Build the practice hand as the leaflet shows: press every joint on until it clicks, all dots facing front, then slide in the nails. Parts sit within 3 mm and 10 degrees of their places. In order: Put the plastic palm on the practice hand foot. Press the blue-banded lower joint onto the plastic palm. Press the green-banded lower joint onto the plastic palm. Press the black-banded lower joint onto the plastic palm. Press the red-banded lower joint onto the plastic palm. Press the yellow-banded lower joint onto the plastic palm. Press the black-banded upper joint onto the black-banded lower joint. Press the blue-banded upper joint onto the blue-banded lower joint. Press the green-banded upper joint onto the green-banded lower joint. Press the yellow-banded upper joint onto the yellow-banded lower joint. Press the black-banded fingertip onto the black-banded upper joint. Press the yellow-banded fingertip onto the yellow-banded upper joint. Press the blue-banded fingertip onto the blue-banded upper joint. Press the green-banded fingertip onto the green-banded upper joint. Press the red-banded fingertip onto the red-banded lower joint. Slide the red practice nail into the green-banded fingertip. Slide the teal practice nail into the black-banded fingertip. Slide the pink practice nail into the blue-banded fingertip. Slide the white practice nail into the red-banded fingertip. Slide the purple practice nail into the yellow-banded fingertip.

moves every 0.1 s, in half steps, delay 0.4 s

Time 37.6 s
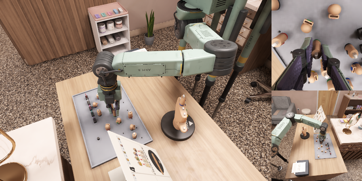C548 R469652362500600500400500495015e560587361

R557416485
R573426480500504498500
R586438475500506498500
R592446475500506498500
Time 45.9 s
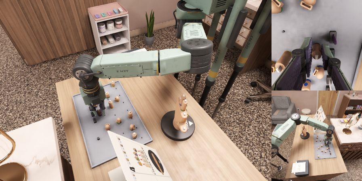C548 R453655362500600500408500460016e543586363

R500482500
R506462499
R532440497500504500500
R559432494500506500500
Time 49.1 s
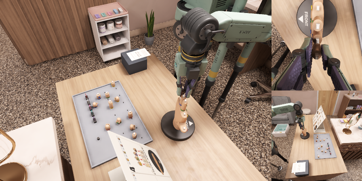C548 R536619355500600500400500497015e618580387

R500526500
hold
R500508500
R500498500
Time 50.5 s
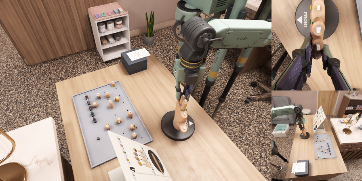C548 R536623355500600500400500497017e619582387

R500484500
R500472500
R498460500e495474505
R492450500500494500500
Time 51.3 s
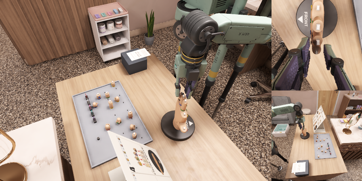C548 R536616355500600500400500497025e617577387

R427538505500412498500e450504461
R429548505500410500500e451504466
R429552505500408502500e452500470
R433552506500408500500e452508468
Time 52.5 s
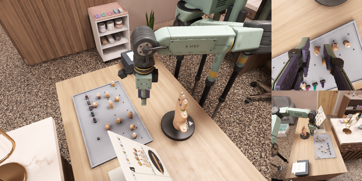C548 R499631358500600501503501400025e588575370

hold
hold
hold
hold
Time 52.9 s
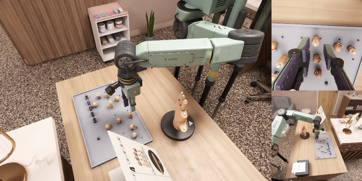C548 R487643359500600500547500412025e577580365

R502530499500506500500
R502558499500510500500
R500562500
R500544500
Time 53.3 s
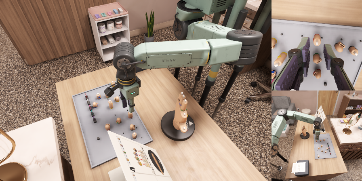C548 R487643359500600500548500412025e577580365

R500526500
R500514500
R500506500
hold
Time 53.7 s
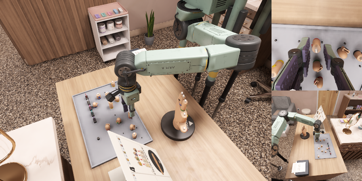C548 R487652359500600500544500410025e577585364

hold
R500500500500500500475
hold
hold
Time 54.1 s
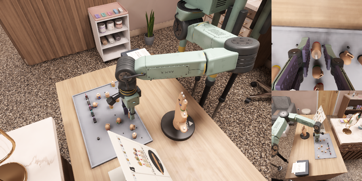C548 R487655359500600500544500410025e577586363

hold
hold
hold
hold
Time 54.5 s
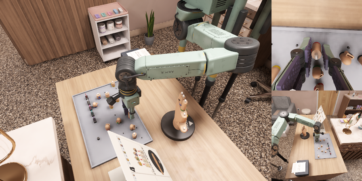C548 R487655359500600500544500410016e577586363

hold
R500484500
R502464499500502500500
R514440491500514500500
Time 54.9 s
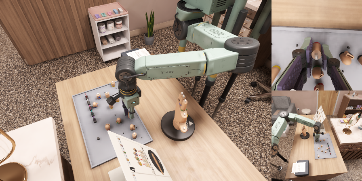C548 R487655359500600500544500410015e577586363

R529426480500528500500
R552430465500552500500
R566448456500574500500
R568464448502586500500
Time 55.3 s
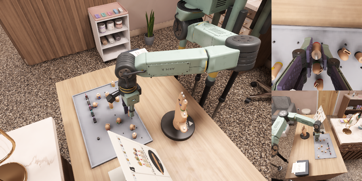C548 R488649358500600500541500409015e578584364

R564468441500592500500
R556472439500592498500
R550472438498592500500
R550472438498594500500e519504507
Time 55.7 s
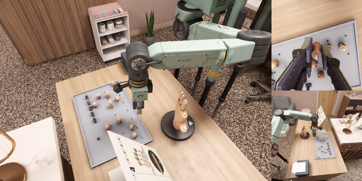C548 R500637350499600500495500400015e589583368

R551472440498592500500e520484513
R560470449498592500500e523486514
R568470457498592500500e536482523
R580470476498590500500e546482530
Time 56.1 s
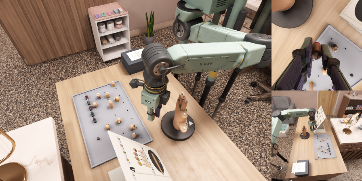C548 R511631337499600501435500424015e594586369

R584472493498586500500e554490533
R569484504500566500500e549504528
R550498506500544498500e535496525
R526504504500522498500e517492514
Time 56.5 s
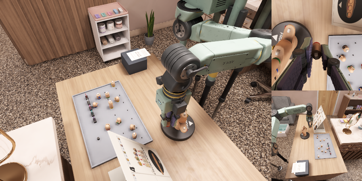C548 R525625329500600500402500478015e601583374

Re505494505
hold
hold
R500520500500506500500
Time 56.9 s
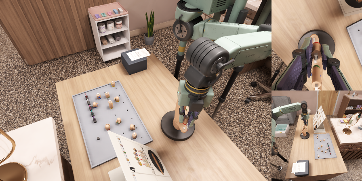C548 R536623330500600500401500512015e609582379

R502538500500510500500
R502544500
R502536500
R500528500
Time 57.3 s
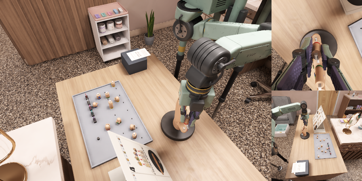C548 R536624330500600500401500514015e609583379

R500524500
R500522500
R500526500
R500528500
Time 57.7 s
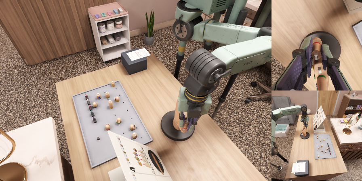C548 R536632330500600500402500517015e611587378

hold
R500508500
R500498500
hold
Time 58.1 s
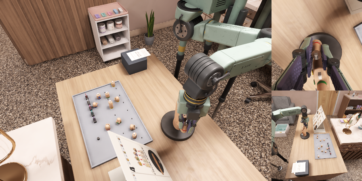C548 R536635330500600500402500517015e611588378

R500496500
hold
hold
R500498500
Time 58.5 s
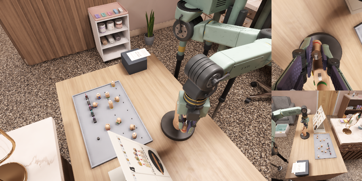C548 R536634330500600500402500517015e611588378

R500500500500500500510
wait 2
R500502500
R500500500
R500492500
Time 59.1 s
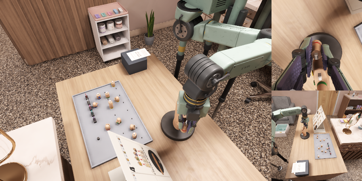C548 R536634330500600500402500517021e611588378

R500480500
R500466500
R498456500
R487446501500498500500
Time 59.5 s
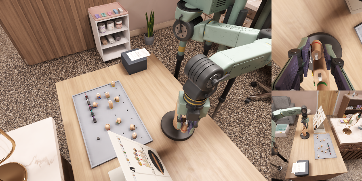C548 R536634330500600500402500517025e611588378

R470444505500494500500
R440464508500486500500
R408488513500478500500
R396512520500472500500
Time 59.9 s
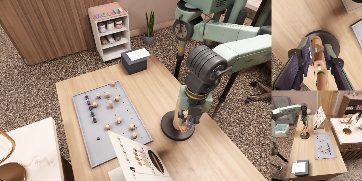C548 R535625330500600500401500517025e609584378

R394524532500468500500
R405530545500468500500e442490478
R410530557500466502500e446486483
R416530568500464502500
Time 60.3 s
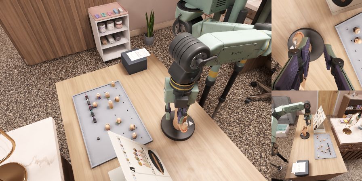C548 R519622333500600500400500503025e598579373

R420530575500464500500
R421530580500464500500
R424528578501464502500
R422528576501466502500e437520481
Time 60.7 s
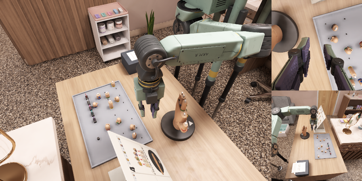C548 R500628343500600500402500479025e586577369

R419530571500468500500e427528478
R412532567500468500500e417518484
R416530558500472502500e417502494
R432530545501480502500
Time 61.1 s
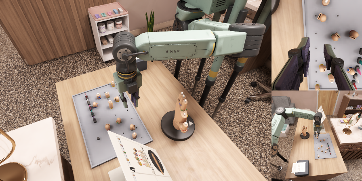C548 R484634359500600500411500455025e574576366

R454528528501488502500
R478518513500494500500
R493506504
hold
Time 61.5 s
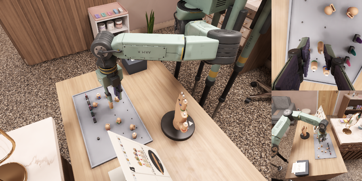C548 R467640371500600500421500439025e557579364

hold
hold
hold
R500520500500502502500
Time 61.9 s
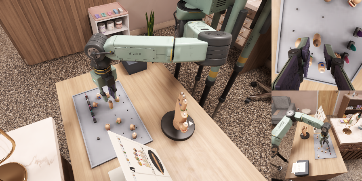C548 R464642373500600500423500436025e554579364

R500540500
R500548498
R500540498500502500500
R500526500
R500514500
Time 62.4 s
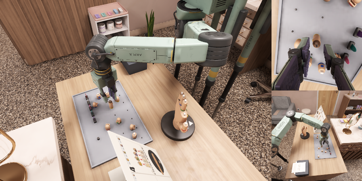C548 R464646373500600500422500437025e554581363

R500504500
hold
R500500500500500500475
hold
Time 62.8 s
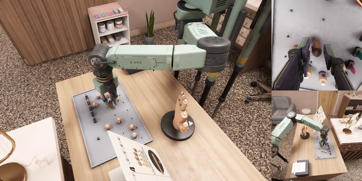C548 R464652373500600500422500438025e554584362

hold
hold
hold
hold
hold
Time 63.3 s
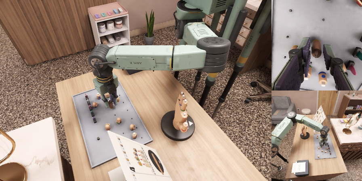C548 R464652373500600500422500438017e554584362

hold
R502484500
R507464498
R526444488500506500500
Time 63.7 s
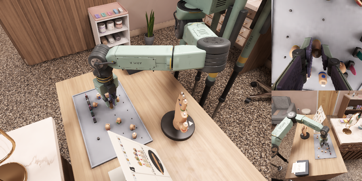C548 R464652373500600500422500438015e554584362

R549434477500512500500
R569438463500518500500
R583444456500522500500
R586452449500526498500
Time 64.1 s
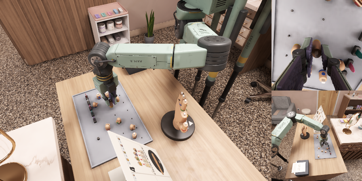C548 R465648373499600500421499438015e557581363

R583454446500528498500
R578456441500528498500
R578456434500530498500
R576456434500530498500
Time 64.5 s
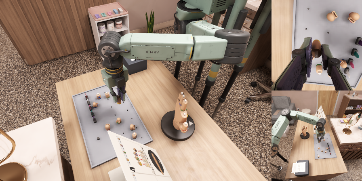C548 R480635365498600500414498449016e573578365

R578454432500532500500
R576456440500530500500
R581456444499530498500
R587454453499530498500
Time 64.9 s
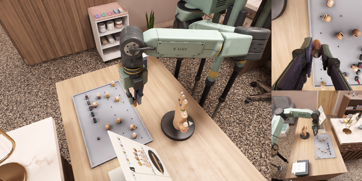C548 R496626353499600500405499468015e586579368

R590454466498528500500e553490529
R595456482500526500500e561468546
R592462495500522498500e560468549
R573478503500516498500e547488536
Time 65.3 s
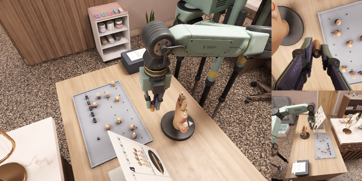C548 R512617341499600500401499489015e596579372

R553492502500512500500e536504523
R527502500
R510500500
hold
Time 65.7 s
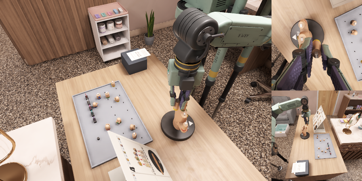C548 R529609337499600500400499505015e605575379

hold
R498526500499502498500
R498548500
R498554501500502498500
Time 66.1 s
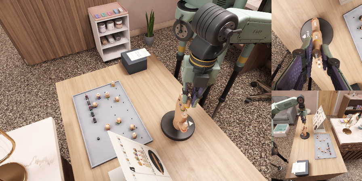C548 R536608338499600500401499511015e610576382

R500540500
R500528500
R500522500
R500522500
